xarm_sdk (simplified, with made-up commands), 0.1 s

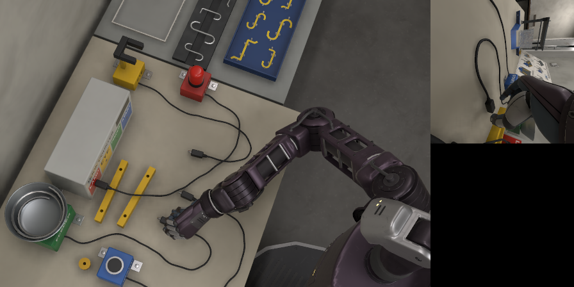R 442 78 32, 70 12 -71, -17 99 -1, 19, tips 12 17 104, 12 62 105, 6 36 62, -9 34 56, -18 33 50. Base. Camera 255 343 1373, 15 -34 -93, -83 -56 7
arm.set_servo_cartesian([442.4, 77.7, 31.7, -179.6, 45.2, -169.9])
arm.set_gripper_position(200)
arm.move_thumb(12.5, 17.4, 104.1)
arm.move_index(12.5, 61.6, 105.4)
arm.move_middle(5.7, 36.3, 62.2)
arm.move_ring(-8.7, 33.7, 55.6)
arm.move_little(-18.1, 33.0, 50.4)
base.move(0.0, 0.0, 0.0)

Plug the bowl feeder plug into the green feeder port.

arm.set_servo_cartesian([443.2, 78.4, 29.7, -179.6, 45.1, -169.9])
arm.set_gripper_position(186)
arm.move_thumb(12.4, 19.4, 104.1)
arm.move_index(12.5, 59.0, 105.4)
arm.move_middle(5.6, 36.4, 62.3)
arm.move_ring(-8.7, 33.6, 55.6)
arm.move_little(-17.9, 33.0, 50.4)
